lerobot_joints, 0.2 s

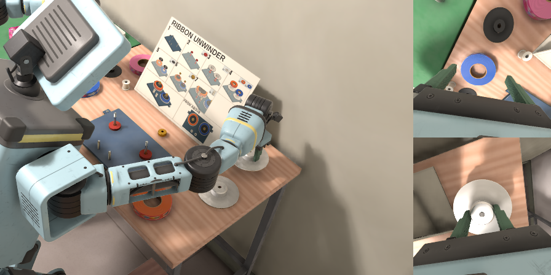R joints 119 30 -87 48 85 -85 21, 702 -334 922, 14 -1 -99, -7 -100 0, 51. L joints 129 53 -95 95 -84 93 -118, 538 320 960, 0 0 -100, 35 -94 0, 110. Torso joints 384. Base. Camera -331 -908 2054, 58 43 -69, 70 -70 15
{"right_j1.pos": 118.5, "right_j2.pos": 30.4, "right_j3.pos": -86.5, "right_j4.pos": 47.8, "right_j5.pos": 84.6, "right_j6.pos": -85.0, "right_j7.pos": 21.5, "right_grip.pos": 46, "left_j1.pos": 128.8, "left_j2.pos": 53.1, "left_j3.pos": -95.1, "left_j4.pos": 94.7, "left_j5.pos": -83.6, "left_j6.pos": 92.7, "left_j7.pos": -118.4, "left_grip.pos": 100, "t1.pos": 384.0, "forward.pos": 0.0, "left.pos": 0.0, "turn_left.pos": 0.0}

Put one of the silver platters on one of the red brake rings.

{"right_j1.pos": 122.8, "right_j2.pos": 32.8, "right_j3.pos": -87.7, "right_j4.pos": 52.7, "right_j5.pos": 86.6, "right_j6.pos": -88.6, "right_j7.pos": 23.9, "right_grip.pos": 37, "left_j1.pos": 128.6, "left_j2.pos": 53.1, "left_j3.pos": -95.2, "left_j4.pos": 94.7, "left_j5.pos": -83.7, "left_j6.pos": 92.4, "left_j7.pos": -118.4, "left_grip.pos": 100, "t1.pos": 385.6, "forward.pos": 0.0, "left.pos": 0.0, "turn_left.pos": 0.0}
